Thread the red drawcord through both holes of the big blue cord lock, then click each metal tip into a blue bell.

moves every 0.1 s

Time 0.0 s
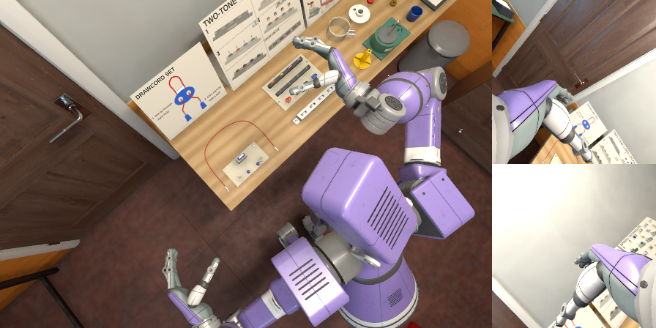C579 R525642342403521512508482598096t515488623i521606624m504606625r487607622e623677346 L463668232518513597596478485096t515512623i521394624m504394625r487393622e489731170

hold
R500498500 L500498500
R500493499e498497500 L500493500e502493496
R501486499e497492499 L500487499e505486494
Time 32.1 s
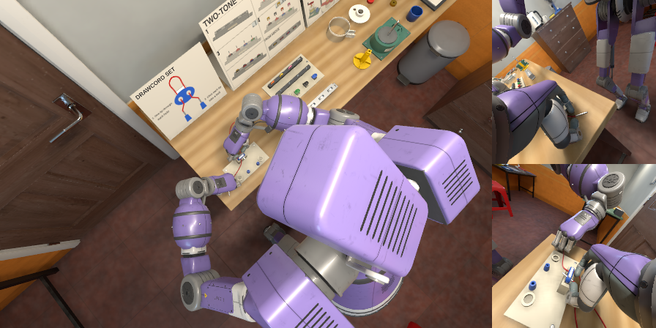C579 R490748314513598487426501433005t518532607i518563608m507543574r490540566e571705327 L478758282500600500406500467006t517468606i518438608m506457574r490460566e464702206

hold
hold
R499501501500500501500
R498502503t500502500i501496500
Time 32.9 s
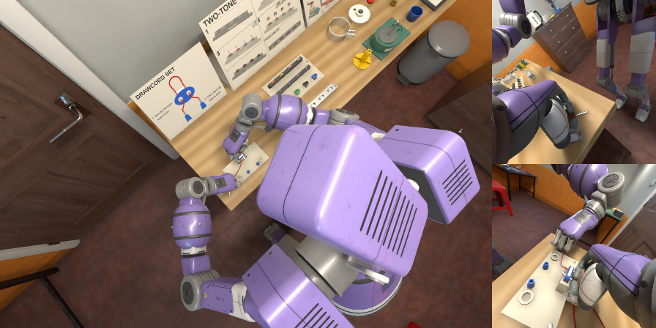C579 R489749315512598487427500432000t518536607i519555608m507543574r490540566e571705327 L478758282500600500406500467006t517468606i518438608m506457574r490460566e464702206

Rt500502500i501495499
Rt500502500i500495499
Rt500504499i500495498
Rt500505499
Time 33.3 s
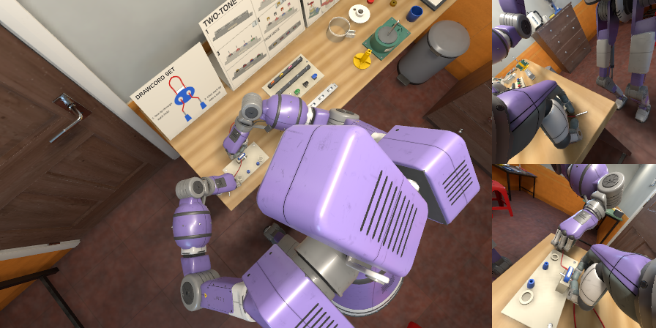C579 R489749315512598487427500432000t517537607i519551608m507543574r490540566e571705327 L478758282500600500406500467006t517468606i518438608m506457574r490460566e464702206

Rt500501499i500499499
Rt501503498i501496498m500500499r500500499
Rt500505496i501494496m500500497r500500497
hold
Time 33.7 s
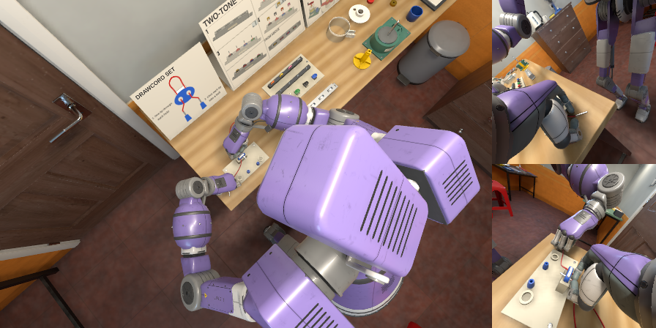C579 R489749315512598487427500432000t518538607i519551608m507544573r490540565e571705327 L478758282500600500406500467006t517468606i518438608m506457574r490460566e464702206

R501499499502500501500m500500497r500500497
R501498498503500502500m500500497r500500497
R501498498502500502500m500500497r500500497
R501499499t500506497i501495497
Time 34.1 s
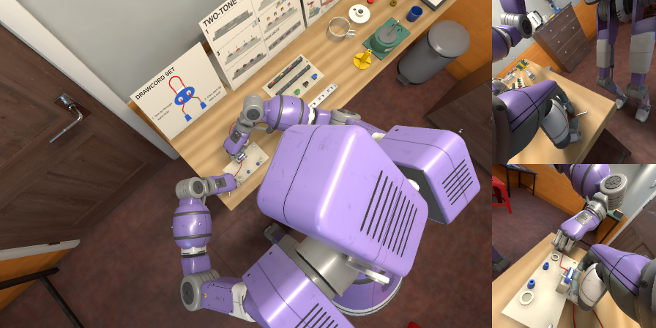C579 R490748314510599490427500432000t518537607i519551608m507544569r490540561e573706327 L478758282500600500406500467006t517468606i518438608m506457574r490460566e464702206

Rt500503498i500499498m499500500r500500501
Rt500499499i499506499m500499503r500500504
Rt500495500i499510500m500500505r500500505
Ri499510500m500500505r500500504
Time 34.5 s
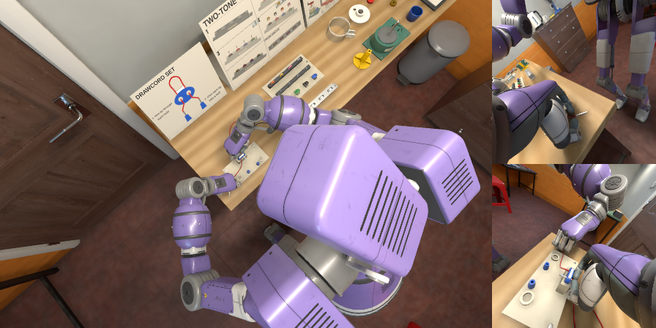C579 R490748314509599490427500432000t517536606i519556607m507543571r490540564e573706327 L478758282500600500406500467006t517468606i518438608m506457574r490460566e464702206

Ri499506501m500500502
Rm500500501
hold
hold
R500493501503500503500
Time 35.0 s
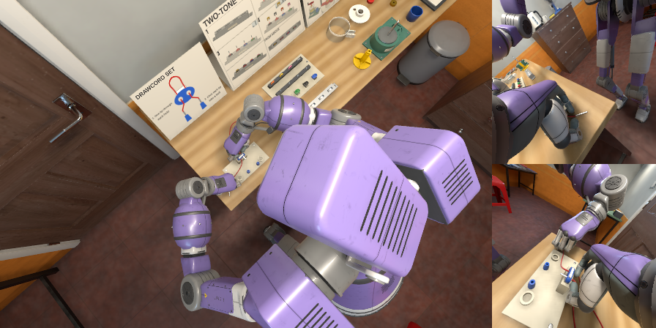C579 R490748314509599490427500432005t517533606i518562608m507543574r490540566e573706327 L478758282500600500406500467006t517468606i518438608m506457574r490460566e464702206

R499487501506501506500
R502485498507501509500
R505487494507500511500
R509493490506500511500
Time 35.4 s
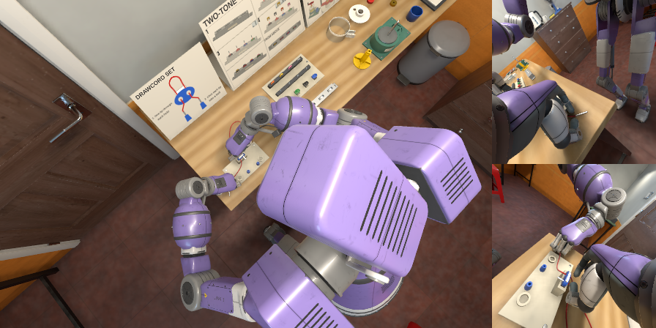C579 R490743314497600499426497432005t517533606i518562608m507543574r490540566e579707327 L478758282500600500406500467006t517468606i518438608m506457574r490460566e464702206

R511500487504500510500
R510509489500499508500
R506515494498499505500
R503514498
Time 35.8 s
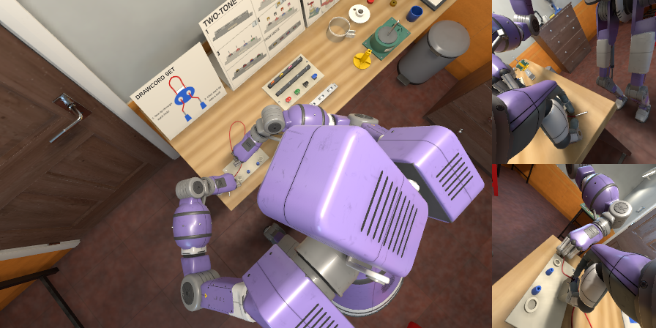C579 R493745310486599501427490432005t517533606i518562608m507543574r490540566e588710324 L478758282500600500406500467006t517468606i518438608m506457574r490460566e464702206

R500510500
hold
hold
R500500500
Rt500505500i501495500
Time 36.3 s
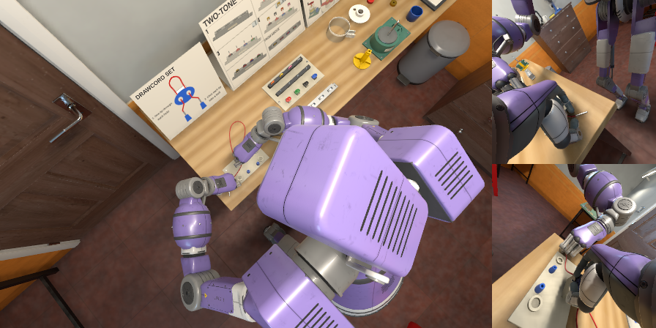C579 R493748310485599501427490432005t517533606i518562608m507543574r490540566e589710323 L478758282500600500406500467006t517468606i518438608m506457574r490460566e464702206

hold
Ri501495500
Ri500495500
Ri500495500
